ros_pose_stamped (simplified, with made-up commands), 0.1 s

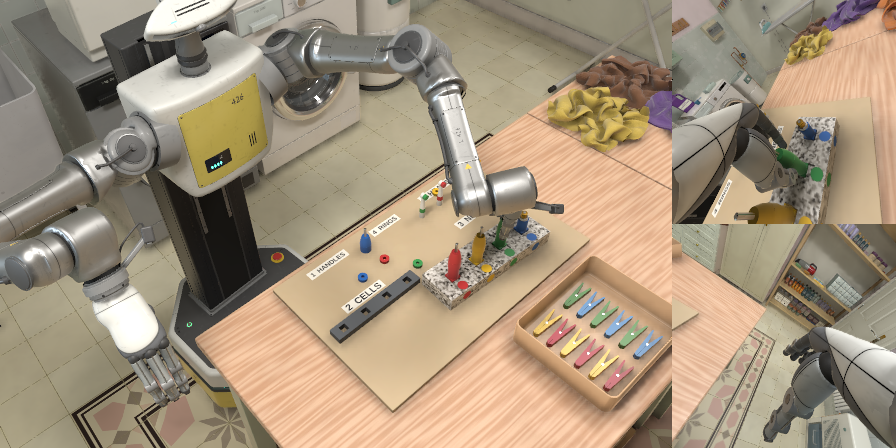R 553 -454 249, 0 0 -100, 98 -17 0, 104, tips 9 -10 133, 25 112 135, 7 113 135, -11 113 131. L 719 260 108, 1 0 -100, 59 -81 0, 20, tips 14 -25 134, 16 -76 135, 7 -47 80, -11 -43 71. Base. Camera 1128 -572 1076, -51 45 -73, 70 71 -6
right_pose: {position: {x: 0.5531, y: -0.4543, z: 0.2486}, orientation: {x: -0.766, y: -0.643, z: 0.000, w: 0.002}}
right_gripper: {position: 0.1037}
right_thumb: {thumb_x: 0.0088, thumb_y: -0.0100, thumb_z: 0.1331}
right_index: {index_x: 0.0249, index_y: 0.1122, index_z: 0.1349}
right_middle: {middle_x: 0.0065, middle_y: 0.1127, middle_z: 0.1353}
right_ring: {ring_x: -0.0114, ring_y: 0.1131, ring_z: 0.1313}
left_pose: {position: {x: 0.7191, y: 0.2596, z: 0.1076}, orientation: {x: 0.951, y: 0.308, z: 0.003, w: 0.001}}
left_gripper: {position: 0.0200}
left_thumb: {thumb_x: 0.0144, thumb_y: -0.0253, thumb_z: 0.1342}
left_index: {index_x: 0.0161, index_y: -0.0760, index_z: 0.1353}
left_middle: {middle_x: 0.0068, middle_y: -0.0471, middle_z: 0.0803}
left_ring: {ring_x: -0.0109, ring_y: -0.0433, ring_z: 0.0712}
base: {forward: 0.0000, left: 0.0000, turn_left: 0.000}

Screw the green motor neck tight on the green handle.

right_pose: {position: {x: 0.5532, y: -0.4540, z: 0.2489}, orientation: {x: -0.766, y: -0.643, z: -0.001, w: 0.002}}
left_pose: {position: {x: 0.7187, y: 0.2579, z: 0.1076}, orientation: {x: 0.889, y: 0.457, z: -0.001, w: -0.002}}
left_gripper: {position: 0.0196}
left_thumb: {thumb_x: 0.0143, thumb_y: -0.0254, thumb_z: 0.1342}
left_index: {index_x: 0.0161, index_y: -0.0764, index_z: 0.1352}
left_middle: {middle_x: 0.0066, middle_y: -0.0465, middle_z: 0.0799}
left_ring: {ring_x: -0.0109, ring_y: -0.0435, ring_z: 0.0710}
base: {forward: -0.0001, left: 0.0000, turn_left: 0.000}
